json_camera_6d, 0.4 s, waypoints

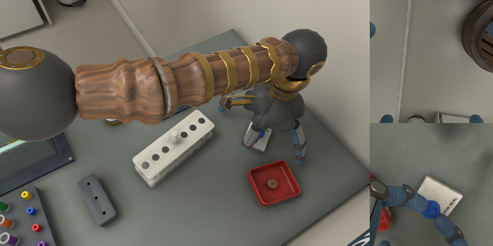R 189 25 736, -3 51 86, 65 -65 40, 20, tips 0 -20 163, 116 0 176, 0 19 163, -117 0 177. L -177 -543 982, -2 51 86, -6 86 -51, 195, tips 0 110 179, 110 0 179, 0 -110 179, -110 0 179. Base. Camera 688, 2 -50 -86
{"right": {"position": [0.189, 0.025, 0.736], "rotation": [-0.763, -0.569, 0.308, 0.646, -0.649, 0.402], "gripper": 0.020, "thumb": [0.000, -0.020, 0.163], "index": [0.116, 0.000, 0.176], "middle": [0.000, 0.019, 0.163], "ring": [-0.117, 0.000, 0.177]}, "left": {"position": [-0.177, -0.543, 0.982], "rotation": [0.998, 0.061, -0.011, -0.058, 0.859, -0.508], "gripper": 0.195, "thumb": [0.000, 0.110, 0.179], "index": [0.110, 0.000, 0.179], "middle": [0.000, -0.110, 0.179], "ring": [-0.110, 0.000, 0.179]}, "base": [0.000, 0.000, 0.000]}

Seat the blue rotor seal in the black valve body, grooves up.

{"right": {"position": [0.177, -0.004, 0.700], "rotation": [-0.822, -0.502, 0.269, 0.569, -0.701, 0.430], "gripper": 0.005, "thumb": [0.000, -0.015, 0.159], "index": [0.117, 0.000, 0.176], "middle": [0.000, 0.011, 0.157], "ring": [-0.116, 0.000, 0.177]}, "left": {"position": [-0.177, -0.543, 0.982], "rotation": [0.998, 0.060, -0.012, -0.058, 0.860, -0.507], "gripper": 0.195, "thumb": [0.000, 0.110, 0.179], "index": [0.110, 0.000, 0.179], "middle": [0.000, -0.110, 0.179], "ring": [-0.110, 0.000, 0.179]}, "base": [0.000, 0.000, 0.000]}
